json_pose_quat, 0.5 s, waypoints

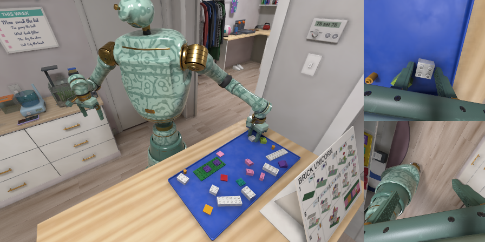R 241 -336 148, -3 0 -100, 0 -100 0, 110. L 23 573 24, 0 1 -100, -73 -69 0, 43. Base. Camera 826 426 686, -76 -27 -60, -32 95 -3
{"right": {"position": [0.241, -0.336, 0.148], "rotation": [0.000, 1.000, -0.001, -0.014], "gripper": 0.110}, "left": {"position": [0.023, 0.573, 0.024], "rotation": [0.003, -0.918, 0.396, 0.002], "gripper": 0.043}, "base": [0.000, 0.000, 0.000]}

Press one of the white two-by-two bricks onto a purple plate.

{"right": {"position": [0.241, -0.336, 0.147]}, "left": {"position": [0.025, 0.571, 0.035], "rotation": [0.002, -0.920, 0.392, 0.002], "gripper": 0.000}, "base": [0.000, 0.000, 0.001]}
